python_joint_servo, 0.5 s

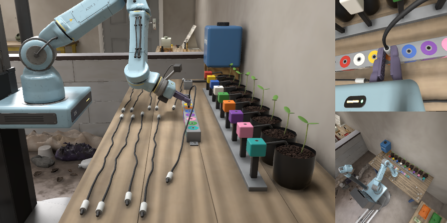R joints -15 52 -32 132 4 -77 -131, 594 -70 68, 88 -1 -47, -1 -100 0, 11. Torso joints 494. Base. Camera 529 -1087 359, 0 95 -31, 100 0 -1
arm.servo_j([-0.267, 0.900, -0.559, 2.297, 0.073, -1.341, -2.291])
arm.gripper.move(0.011)
torso.move(0.494)
base.move(0.000, 0.000, 0.000)

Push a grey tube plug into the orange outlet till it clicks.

arm.servo_j([-0.254, 0.945, -0.541, 2.284, 0.108, -1.378, -2.287])
arm.gripper.move(0.000)
